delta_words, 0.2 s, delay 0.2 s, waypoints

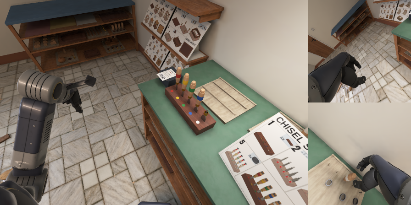R 733 541 349, 0 100 0, 80 0 60, 38, tips 15 20 124, 24 73 125, 6 73 125, -10 40 66, -21 39 59. L -290 445 362, 0 100 0, 38 0 -92, 17, tips 15 -25 125, 15 -69 126, 6 -43 74, -10 -41 66, -21 -39 59. Base. Camera 688, 0 76 65, 100 0 0

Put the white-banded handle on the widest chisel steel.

R down 14 close 1t500501500i500500500m500500500r500500500l500500500 L near 1 tipaway 0t500501500i500500500m500500500r500500500l500500500 B499499500
